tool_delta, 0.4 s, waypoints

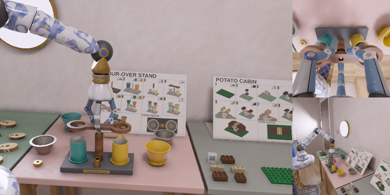R -143 375 855, -1 100 -5, 87 -1 -50, 38, tips 0 -26 145, 21 10 145, -28 15 147. Base. Camera 537, 2 30 95, 100 -5 0

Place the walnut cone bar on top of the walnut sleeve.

R501500511500500500485t500505498i494499499m513493496 B500500500
